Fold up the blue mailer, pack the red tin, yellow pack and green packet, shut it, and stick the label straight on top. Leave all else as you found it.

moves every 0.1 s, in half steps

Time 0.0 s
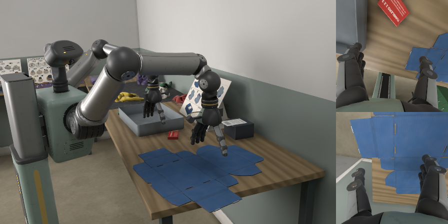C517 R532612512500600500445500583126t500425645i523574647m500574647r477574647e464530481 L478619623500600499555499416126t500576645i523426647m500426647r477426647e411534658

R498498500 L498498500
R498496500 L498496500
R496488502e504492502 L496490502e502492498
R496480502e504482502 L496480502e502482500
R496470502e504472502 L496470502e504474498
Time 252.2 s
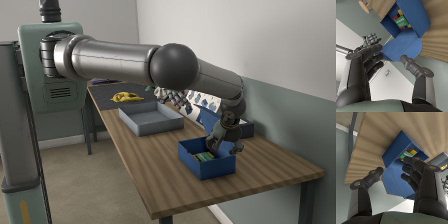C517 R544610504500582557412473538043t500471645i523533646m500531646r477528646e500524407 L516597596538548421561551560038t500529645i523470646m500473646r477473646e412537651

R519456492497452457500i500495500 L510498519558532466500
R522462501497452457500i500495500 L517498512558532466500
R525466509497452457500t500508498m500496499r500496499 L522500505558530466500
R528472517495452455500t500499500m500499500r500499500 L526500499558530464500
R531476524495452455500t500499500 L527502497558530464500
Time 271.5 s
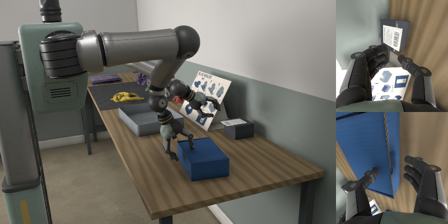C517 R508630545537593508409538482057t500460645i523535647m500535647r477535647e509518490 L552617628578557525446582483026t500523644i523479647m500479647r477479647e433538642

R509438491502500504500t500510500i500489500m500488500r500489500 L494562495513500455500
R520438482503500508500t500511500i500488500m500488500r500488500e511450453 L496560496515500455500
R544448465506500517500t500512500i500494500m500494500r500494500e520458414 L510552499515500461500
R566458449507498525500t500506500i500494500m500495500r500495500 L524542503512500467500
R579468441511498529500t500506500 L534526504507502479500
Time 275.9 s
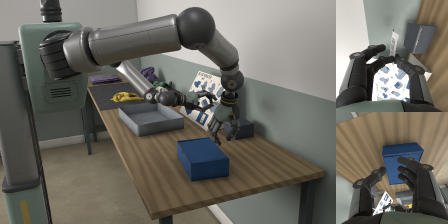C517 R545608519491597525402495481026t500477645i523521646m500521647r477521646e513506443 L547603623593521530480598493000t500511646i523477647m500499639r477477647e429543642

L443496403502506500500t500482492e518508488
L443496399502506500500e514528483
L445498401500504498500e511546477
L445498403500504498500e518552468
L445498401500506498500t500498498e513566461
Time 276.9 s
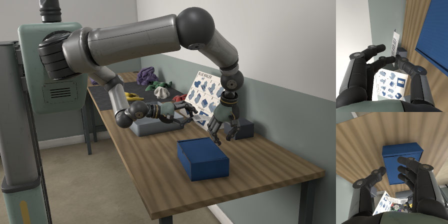C517 R545607518491596525402496481026t500477645i523521646m500521647r477521646e513507443 L519603571596522520479598495000t500513644i523477647m500500638r477477647e427577624

L484508395502502498500e454608392
L508516394e471586386
L517516423500500498500e484554414
L508508467e494520463
Le498502496
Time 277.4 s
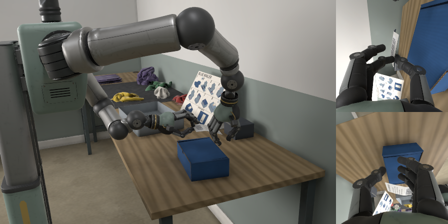C517 R545608518491596525402496481026t500477645i523521646m500521647r477521646e513507443 L520606549596521520479598496000t500511644i523477647m500499638r477477647e419596600

L498498504
hold
L494510501e490504503
L488530501500502500500e470512499
L484544500e456518495
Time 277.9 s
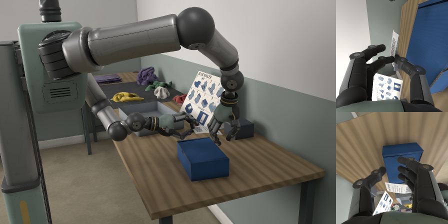C517 R545608518491596525402496481026t500477645i523521646m500521647r477521646e513507443 L519609550596521519479598496000t500511644i523477647m500499638r477477647e416598600

L482546500e455516493
L482546502500502498500e457514491
L484544500e459514491
R493506525496500500500 L490538501500502500500e471510491
R487514563488498497500 L494528501
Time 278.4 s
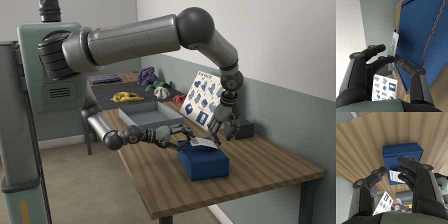C517 R545608520491597524402495481026t500477645i523521646m500521647r477521646e514507445 L515621549596521518480598497000t500511644i523477647m500499638r477477647e405602597

R479520590482498496500e506500622 L498520502497500508500
R477522598480498496500 L500508504496500520500
R479522592480500496500 L500500504495500530500
R479528580482500496500 L500498502494500532500
R479536560484498496500 L502494498494500532500
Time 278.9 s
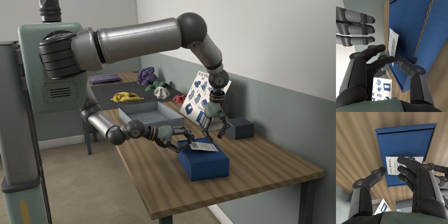C517 R540615544494600507402495481026t500477645i523521646m500521647r477521646e512510479 L515625550590539517461592493000t500511644i523477647m500499639r477477647e405602597

R480544534488498497500 L502494496494500532500
R484544518492500497500 L500496498495500526500
R489538507 L498498498
R492530501498500498500
R494524499
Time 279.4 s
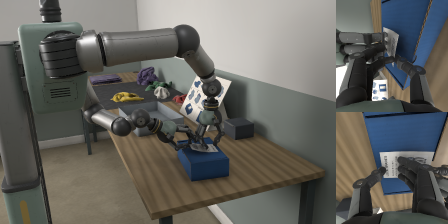C517 R536626549495600499402495481026t500477645i523521646m500521647r477521646e509518491 L516625550582555515446584490000t500511644i523477647m500499639r477477647e408601596

R496522500
R496524498
R494526497
Rt500497502i500501501
Rm500502501
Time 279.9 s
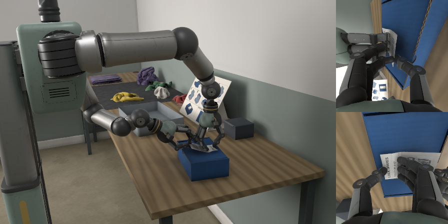C517 R537628549497600500402497481022t500480643i523520646m500520646r477520646e509519491 L516625550582555515446584490000t500511644i523477647m500499639r477477647e408601596

Rt500496503
Rt500495503i500502501r500502501 Lt500491496i500497500m500508496r500497500
Rt500494503 Lt500502502i500494500m500489504r500494500
Rt500493503m500503501 Lt500502503i500494500
Rr500502501 Lt500503503m500488504
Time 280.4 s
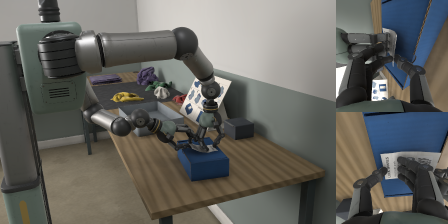C517 R537628550498600500402498481022t500481643i523520646m500520646r477521646e509519491 L515625550582554515447584490001t500512645i523473647m500493641r477472647e408601596

Rt500491504i500502501r500502501 Lm500489502
Ri500502501 Lt500500501m500490501
Rt500490505 Lt500497498m500490501
Rt500489505 Lt500495496m500489501
Rt500488505i500502501 Lt500493493m500490500
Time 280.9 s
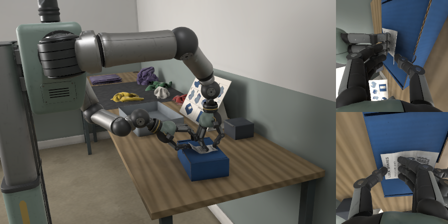C517 R537628550498600500402498481024t500481644i523521647m500522647r477522647e509519491 L516625550582554515447584490017t500513646i523471646m500478644r477471647e408601596

Lt500492492m500493500
Rt500487504 Lt500491492
Rt500486504i500502500r500499500 Lt500491493
Rt500485504 Lt500491496
Rt500484504 Lt500491498
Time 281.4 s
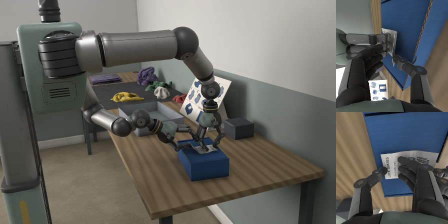C517 R537628550498600500402498481024t500480644i523522647m500522647r477522647e509519491 L516625550582554515447584490021t500510642i523472646m500471644r477471647e408601596

R491526495i500501500m500501500 L492496499t500492501
R492528497t500484505m500499500 L488500499t500491501e499498506
Rm500499500 L484504500t500494501
Rt500484505 L482504500t500500502
Ri500499500 L478502499t500505502
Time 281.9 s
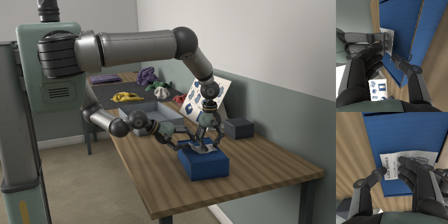C517 R537628549498600500402498481025t500479644i523523647m500522647r477521647e509519491 L513626549583554515447584490018t500507646i523471647m500471644r477471647e407601597

L476502499t500508500
L474500499t500508497
R493528495t500484504i500499500 L470500499t500505495
L480500500t500499497m500500501
Lt500496499m500500502
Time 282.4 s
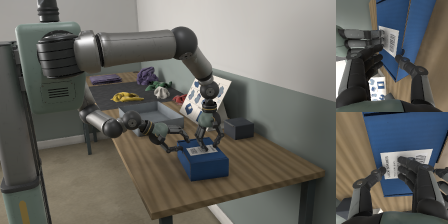C517 R536628549499600500402499481027t500477645i523522647m500522647r477521647e509519491 L507626549583554515447584490027t500516644i523471647m500471644r477471647e404602597

hold
Rt500486504 Lt500497501m500500502
Rt500487504
Rt500487504
Rt500487503
L504502502
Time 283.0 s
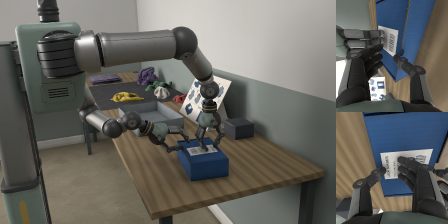C517 R537628550499600500402499481027t500477644i523522647m500522647r477521647e509519491 L507626549582554515447584490023t500512645i523471647m500471646r477471647e404602597

Rt500488503
hold
L502500500
hold
L497498506500502500500
Rt500489504m500499499r500500499 L485488524500510500500
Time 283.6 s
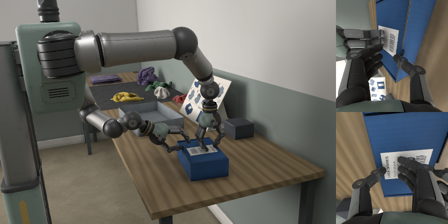C517 R537628550499600500402499481026t500478644i523522647m500522647r477521647e509519491 L507626550583554515447584490023t500512645i523471647m500471646r477471647e404602598

R493524495 L474482547500520500500e460458604
R492506497 L474482571500524500500e445426643
R491492495 L478484588500526500500e441400648
R479486493t500492503m500501501 L479480594500522500500e442386636
R465486490 L479474594500518502500
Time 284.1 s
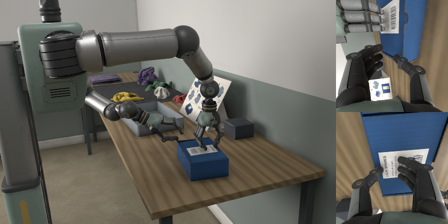C517 R535626549496600499402496481034t500469647i523521647m500521646r477521646e509517490 L502622569584554499446584501023t500512645i523471647m500471646r477471647e390582630

R463498488t500505499 L481466596
R473514489t500508498 L485464597
R487524494t500508498 L490462602
R494526497t500506498 L494462604
R492526497t500505498 L494464602
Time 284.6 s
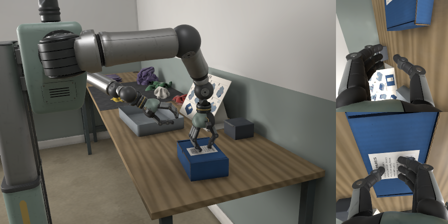C517 R530627548498600500402498481029t500475645i523521647m500522647r477521646e510517487 L499612596584554496446584504023t500512645i523471647m500471646r477471647e379554648

R491520495t500504499 L496468590
R491504495 L498480554
R487488494t500505500
R475482493 L498498498500500500500
R463486490t500501501
